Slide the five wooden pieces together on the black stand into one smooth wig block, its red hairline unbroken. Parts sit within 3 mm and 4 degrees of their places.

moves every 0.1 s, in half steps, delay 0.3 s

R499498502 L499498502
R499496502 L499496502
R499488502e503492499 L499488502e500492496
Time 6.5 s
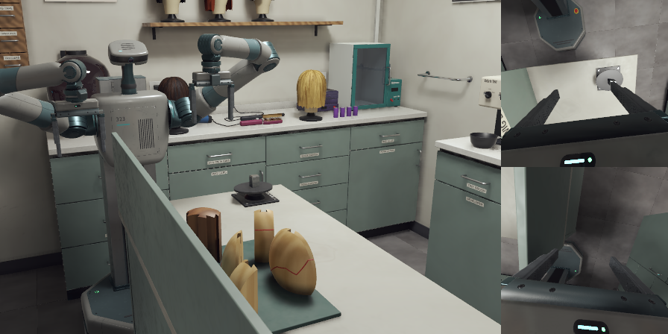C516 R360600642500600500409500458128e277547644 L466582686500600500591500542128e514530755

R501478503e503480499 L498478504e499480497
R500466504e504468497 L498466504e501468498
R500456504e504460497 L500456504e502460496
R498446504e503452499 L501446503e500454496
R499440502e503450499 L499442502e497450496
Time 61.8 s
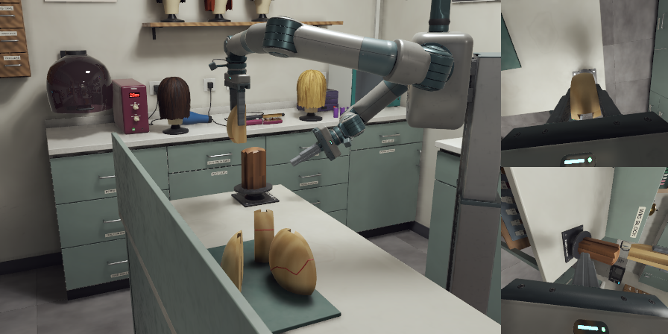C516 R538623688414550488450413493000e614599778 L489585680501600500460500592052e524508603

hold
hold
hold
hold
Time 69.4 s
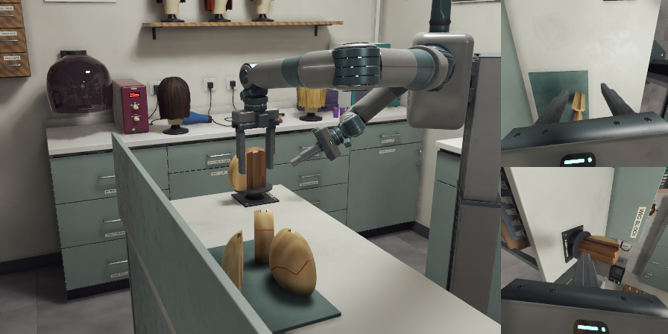C516 R538623688414550488450413493000e614599778 L505599582500600501590500544081e563522520

L519500411498540499500
L514504425498534499500
L512518444498526499500
L508532461500518500500
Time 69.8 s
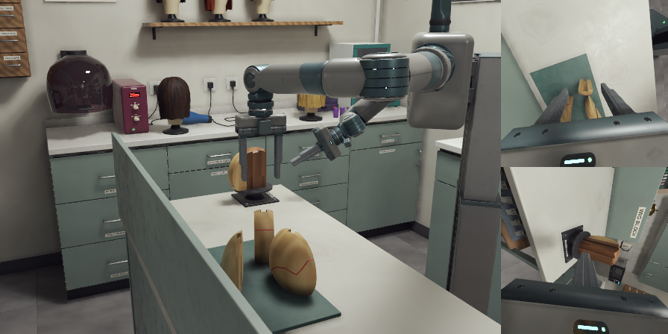C516 R538623688414550488450413493000e614599778 L508600564500600501598500518081e575526511

L505542480500510500500
L503544493
L505540498
L504532502
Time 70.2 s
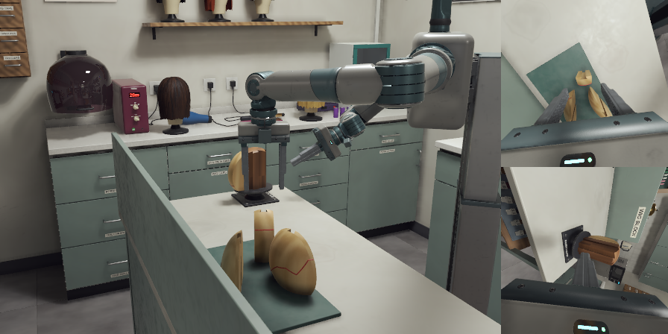C516 R538623688414550488450413493000e614599778 L509605555500600501600500504081e580528509

L504520502
hold
hold
hold
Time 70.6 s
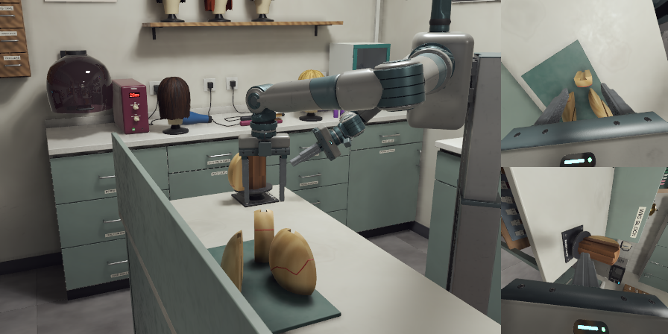C516 R538623688414550488450413493000e614599778 L509612555500600500600500504081e579529509

hold
hold
hold
L501496503
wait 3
L504518502
L502542501
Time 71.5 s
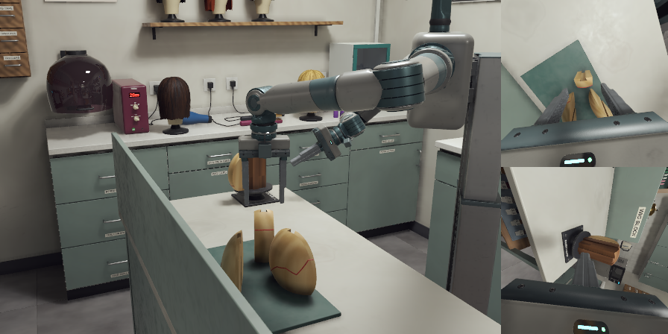C516 R538623688414550488450413493000e614599778 L509612555500600500600500504081e579529509

L502568501
L501580503499502502500e474506512
L502580501e473506514
L504570502e476504513
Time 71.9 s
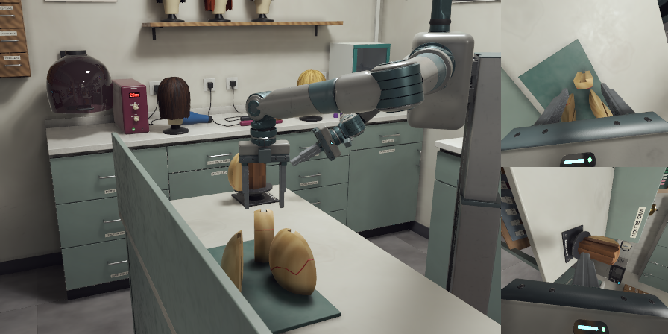C516 R538623688414550488450413493000e614599778 L509618555501600500600499504081e578530510

L504554502
L504542502
L503532499
L503526499
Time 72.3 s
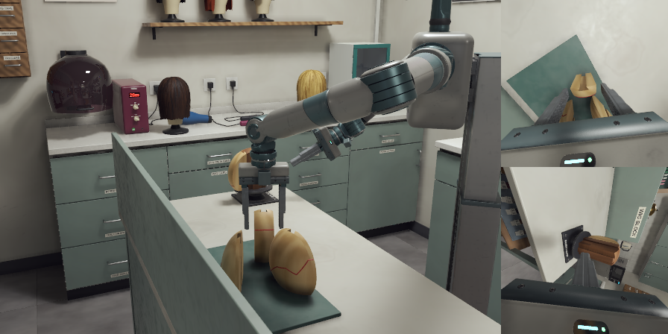C516 R538623688414550488450413493000e614599778 L509632555500600500600500503081e574531512

L502516501
hold
hold
L504496502500500500460
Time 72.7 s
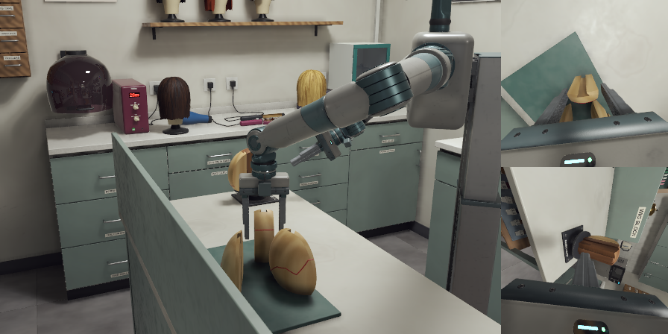C516 R538623688414550488450413493000e614599778 L509638555500600500600500503081e572532513

L504496502500500500460
L504496502500500500464
hold
hold
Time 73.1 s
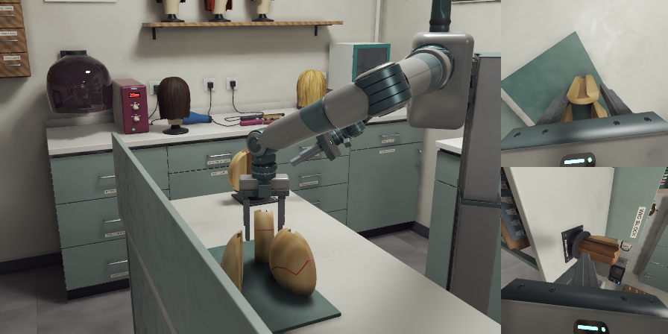C516 R538623688414550488450413493000e614598778 L509638555500600500600500503051e572532513

hold
L502468501
L502438501
L501402503
L504380502
L504368502
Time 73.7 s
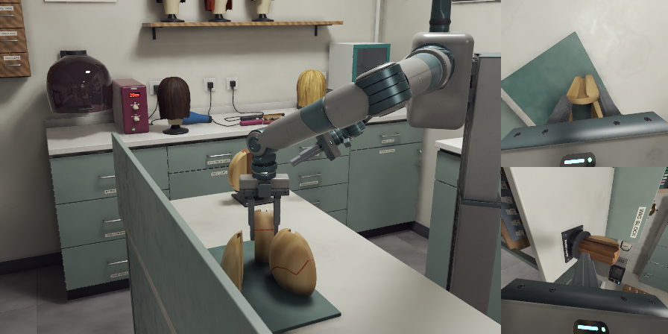C516 R538623688414550488450413493000e614599778 L509636555500600500600500503052e574531512

L503366504498498499500
L502368514498494499500
L504374529500490500500
L506388547500482500500
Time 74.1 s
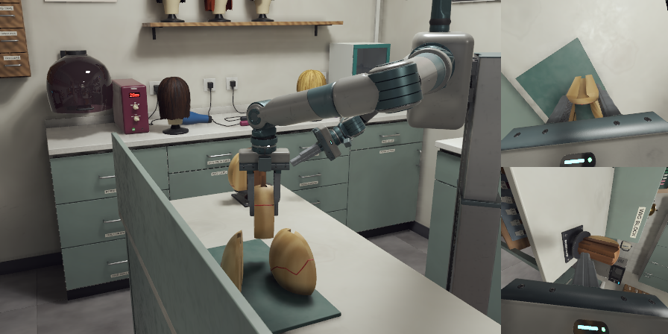C516 R538623688414550488451413493000e614598778 L509614555499600500600501503052e579529509

L508406566501474498500e464468523
L507428586501466498500
L508446602500460500500
L509464609500458500500
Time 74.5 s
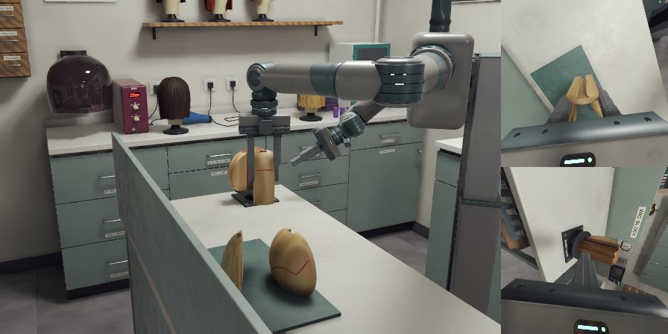C516 R538623688414550488450413493000e614598778 L509593561499600500599501512052e577526510

L509476613500456500500
L510486612500456500500e433468556
L510490612500454500500e433466561
L510490612500454500500e436464562
